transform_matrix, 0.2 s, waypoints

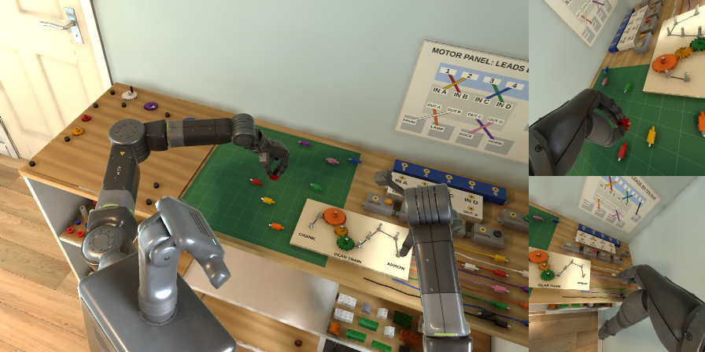R 565 -216 324, 0 0 -100, 100 0 0, 96, tips 15 -12 123, 21 106 124, 4 106 125, -13 107 122, -28 104 102. L 613 278 100, 0 1 -100, -96 27 0, 8, tips 15 -33 124, 24 -57 125, 6 -55 125, -10 -43 56, -22 -42 51. Base. Camera -67 -378 1058, 48 50 -72, 75 -67 4
right matrix: 0.001 1.000 -0.003 0.565 1.000 -0.001 0.000 -0.216 0.000 -0.003 -1.000 0.324; gripper: 0.096; thumb: 0.015 -0.012 0.123; index: 0.021 0.106 0.124; middle: 0.004 0.106 0.125; ring: -0.013 0.107 0.122; little: -0.028 0.104 0.102
left matrix: -0.275 -0.962 -0.002 0.613 -0.962 0.275 0.006 0.278 -0.005 0.003 -1.000 0.100; gripper: 0.008; thumb: 0.015 -0.033 0.124; index: 0.024 -0.057 0.125; middle: 0.006 -0.055 0.125; ring: -0.010 -0.043 0.056; little: -0.022 -0.042 0.051
base: 0.000 0.000 0.000

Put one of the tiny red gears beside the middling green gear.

right matrix: 0.001 1.000 -0.003 0.565 1.000 -0.001 0.001 -0.216 0.001 -0.003 -1.000 0.324
left matrix: -0.421 -0.907 0.000 0.622 -0.907 0.421 -0.004 0.216 0.004 -0.001 -1.000 0.100; gripper: 0.000; thumb: 0.016 -0.039 0.122; index: 0.023 -0.051 0.124; middle: 0.006 -0.051 0.124; ring: -0.010 -0.042 0.056
